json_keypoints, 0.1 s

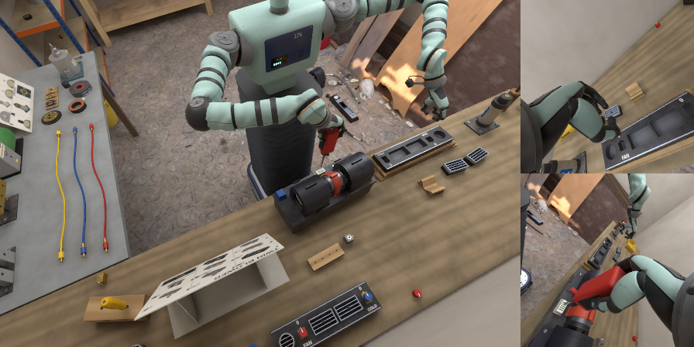R 430 -32 319, 0 -1 -100, 9 100 -1, 36, tips 12 14 105, 16 62 105, 3 63 105. L 468 381 239, -1 0 -100, -99 -17 1, 9, tips 14 -24 91, 15 -55 91, 5 -37 62. Base. Camera 876 -418 992, -52 16 -84, 41 91 -8
{"right": {"points": [431.0, -30.7, 438.7, 427.8, -60.3, 319.1, 433.0, -4.3, 318.3], "thumb": [11.7, 13.7, 104.6], "index": [16.3, 62.1, 105.0], "middle": [3.0, 63.0, 105.1]}, "left": {"points": [469.0, 381.8, 359.5, 454.2, 379.0, 239.5, 482.7, 384.0, 239.4], "thumb": [14.1, -24.1, 91.0], "index": [14.5, -54.8, 91.5], "middle": [5.0, -36.5, 62.1]}, "base": [0.0, 0.0, 0.000]}

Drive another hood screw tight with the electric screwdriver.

{"right": {"points": [427.7, 1.2, 439.2, 422.3, -19.5, 319.4, 432.1, 20.4, 319.1], "thumb": [12.4, 40.9, 96.7], "index": [16.2, 44.6, 100.9], "middle": [3.6, 52.9, 102.1]}, "left": {"points": [468.7, 381.8, 359.6, 453.9, 379.0, 239.7, 482.6, 384.0, 239.6], "thumb": [14.2, -24.3, 91.0], "index": [14.2, -54.3, 91.3], "middle": [4.8, -36.9, 61.9]}, "base": [-0.1, 0.2, 0.000]}
